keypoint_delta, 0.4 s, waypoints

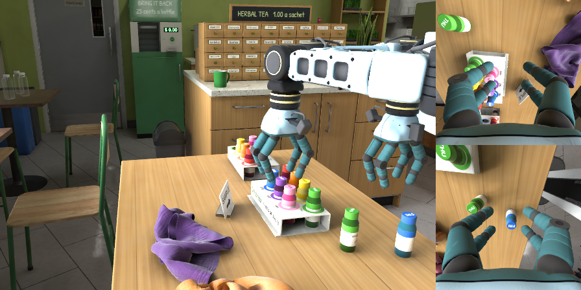R 358 284 705, 0 100 0, 95 0 31, 46, tips 19 -31 131, 19 31 131, -19 31 131, -19 -31 131. L 132 275 717, 0 100 0, -96 0 -29, 46, tips 19 31 131, 19 -31 131, -19 -31 131, -19 31 130. Base. Camera 436, 0 29 96, 100 0 0

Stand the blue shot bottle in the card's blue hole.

R500500502495500497504500500t500499499i500501500m500500500r500500500 L500500502504500499495500497t500500500i500500500m500500500r500500500 B482518549
